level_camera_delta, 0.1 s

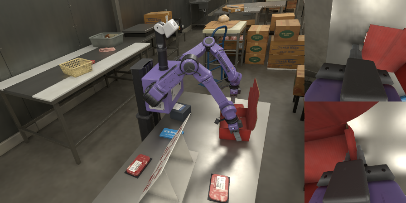R 412 864 997, 32 94 -10, -29 -1 -96, 13. L 514 866 1416, 2 100 7, -29 7 -96, 0. Base. Camera 883, -6 49 87, 99 12 0

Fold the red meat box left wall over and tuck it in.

R502513500500500498490 L498506489500500500500 B500500500
